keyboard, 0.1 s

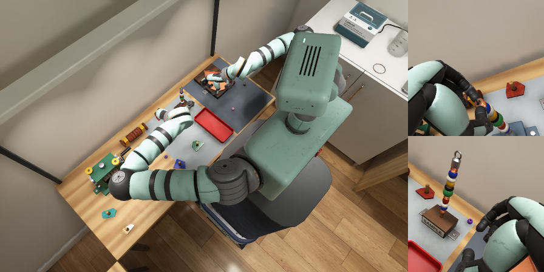R 52 1017 666, -22 93 -31, -81 0 58, 17, tips 14 19 91, 14 60 91, 6 37 62. L -120 996 521, 10 97 24, 92 0 -39, 3, tips 15 -27 90, 15 -48 92, 6 -36 59. Base. Camera 1970, 3 91 41, 100 -3 0

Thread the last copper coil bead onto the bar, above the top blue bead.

R> x1 L> thumb 0 3 1 index 0 -2 0
